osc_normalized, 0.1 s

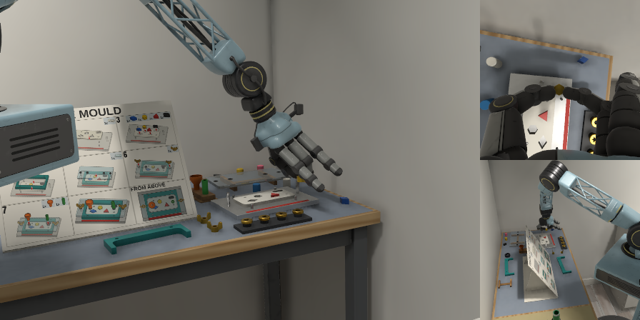R 844 -228 868, 30 -37 -88, -62 -78 12, 12, tips 0 -20 158, 30 112 167, 0 15 160, -30 112 167. Camera -428 -617 1198, 90 39 -21, 39 -92 -5

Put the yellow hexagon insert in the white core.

[-0.050, 0.107, -0.008, 0.008, -0.014, 0.122, 1.00, 0.000, 0.000, 0.000, 0.000, 0.000, 0.000, 0.000, -0.008, -0.005, 0.000, 0.000, 0.000]
